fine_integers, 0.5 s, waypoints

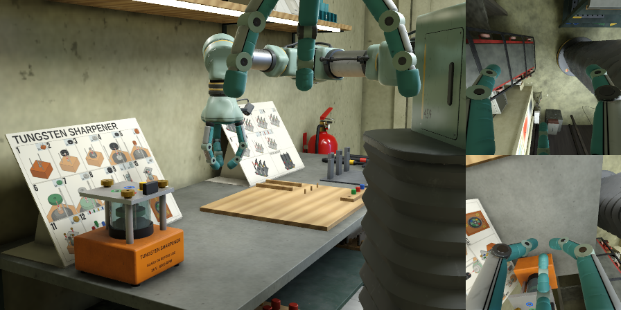R 456 -344 189, 0 0 -100, -32 95 0, 23, tips 0 -19 147, 17 10 147, -17 10 147. L 346 358 387, 0 0 -100, 0 -100 0, 142, tips 0 82 147, 71 -41 147, -71 -41 147. Base. Camera 411 849 397, 2 -99 -16, -100 -2 0
45636,-34423,18912,-5031,30971,50,2262,0,-1912,14671,1681,982,14653,-1677,966,14675,34564,35821,38669,31395,13,-28,14210,0,8200,14657,7110,-4105,14652,-7107,-4102,14654,0,0,0

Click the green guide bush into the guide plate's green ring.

31161,-49529,15920,-4588,31041,93,2290,0,-1837,14672,1696,979,14649,-1728,949,14671,34550,35775,38687,31397,12,-14,14210,0,8202,14656,7110,-4105,14652,-7110,-4104,14652,6,3,-1
